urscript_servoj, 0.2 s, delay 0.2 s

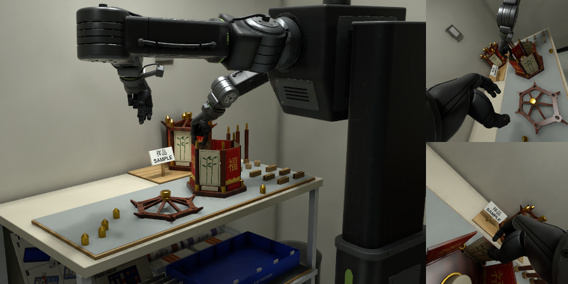R joints 87 15 -115 82 49 -51 81, 597 -5 154, 0 0 -100, 99 16 0, 7, tips 13 26 104, 16 54 105, 5 36 62, -8 33 55, -18 32 50. L joints 117 81 -124 122 91 -45 -1, 450 275 284, 0 -1 -100, -76 65 0, 43, tips 12 -11 104, 20 -67 105, 6 -67 105, -8 -34 55, -18 -33 50. Torso joints 823. Base. Camera -704 883 507, 79 -57 -22, -58 -81 0
servoj([1.5224, 0.2672, -1.9993, 1.4368, 0.8582, -0.8929, 1.4163]) # right
rq_move(234) # right
set_thumb([0.013, 0.026, 0.104]) # right
set_index([0.016, 0.054, 0.105]) # right
set_middle([0.005, 0.036, 0.062]) # right
set_ring([-0.008, 0.033, 0.055]) # right
set_little([-0.018, 0.032, 0.050]) # right
servoj([2.0447, 1.4171, -2.1556, 2.1322, 1.5842, -0.7840, -0.0255]) # left
rq_move(118) # left
set_thumb([0.012, -0.011, 0.104]) # left
set_index([0.020, -0.067, 0.105]) # left
set_middle([0.006, -0.067, 0.105]) # left
set_ring([-0.008, -0.034, 0.055]) # left
set_little([-0.018, -0.033, 0.050]) # left
set_torso([0.823])
set_base([0.000, 0.000, 0.0000])

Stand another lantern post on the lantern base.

rq_move(255) # right
set_thumb([0.015, 0.038, 0.103]) # right
set_index([0.017, 0.047, 0.103]) # right
set_little([-0.018, 0.033, 0.050]) # right
set_thumb([0.013, -0.012, 0.104]) # left
set_base([0.000, 0.000, 0.0002])
